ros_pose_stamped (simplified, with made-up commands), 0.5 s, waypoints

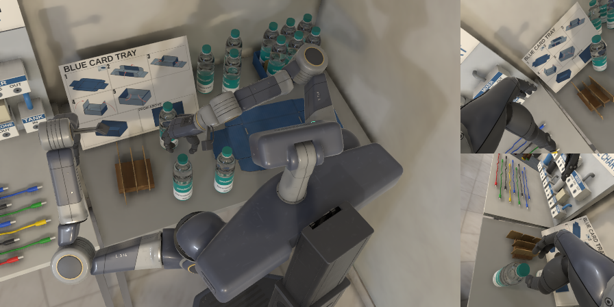R 404 54 266, 0 0 -100, 72 69 0, 42, tips 15 18 124, 24 75 126, 6 75 125, -10 40 66, -22 39 59. L 528 310 353, 0 0 -100, -91 42 0, 96, tips 15 12 123, 21 -106 124, 4 -106 125, -13 -107 122, -28 -104 102. Base. Camera -351 547 1635, 41 -37 -84, -59 -81 7
right_pose: {position: {x: 0.4040, y: 0.0542, z: 0.2658}, orientation: {x: -0.391, y: -0.921, z: 0.000, w: 0.000}}
right_gripper: {position: 0.0418}
right_thumb: {thumb_x: 0.0151, thumb_y: 0.0184, thumb_z: 0.1245}
right_index: {index_x: 0.0239, index_y: 0.0754, index_z: 0.1255}
right_middle: {middle_x: 0.0059, middle_y: 0.0750, middle_z: 0.1252}
right_ring: {ring_x: -0.0101, ring_y: 0.0402, ring_z: 0.0656}
right_little: {little_x: -0.0216, little_y: 0.0391, little_z: 0.0591}
left_pose: {position: {x: 0.5276, y: 0.3101, z: 0.3526}, orientation: {x: -0.537, y: 0.843, z: -0.001, w: 0.001}}
left_gripper: {position: 0.0960}
left_thumb: {thumb_x: 0.0150, thumb_y: 0.0120, thumb_z: 0.1231}
left_index: {index_x: 0.0211, index_y: -0.1057, index_z: 0.1242}
left_middle: {middle_x: 0.0040, middle_y: -0.1062, middle_z: 0.1253}
left_ring: {ring_x: -0.0125, ring_y: -0.1069, ring_z: 0.1215}
left_little: {little_x: -0.0281, little_y: -0.1044, little_z: 0.1022}
base: {forward: 0.0000, left: 0.0000, turn_left: 0.000}

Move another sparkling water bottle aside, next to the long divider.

right_pose: {position: {x: 0.4038, y: 0.0543, z: 0.2077}, orientation: {x: -0.390, y: -0.921, z: 0.000, w: 0.001}}
right_gripper: {position: 0.0427}
right_thumb: {thumb_x: 0.0149, thumb_y: 0.0180, thumb_z: 0.1245}
right_index: {index_x: 0.0239, index_y: 0.0758, index_z: 0.1257}
right_middle: {middle_x: 0.0058, middle_y: 0.0745, middle_z: 0.1251}
right_ring: {ring_x: -0.0102, ring_y: 0.0402, ring_z: 0.0657}
right_little: {little_x: -0.0212, little_y: 0.0391, little_z: 0.0585}
left_pose: {position: {x: 0.5276, y: 0.3103, z: 0.3525}, orientation: {x: -0.537, y: 0.843, z: -0.001, w: 0.001}}
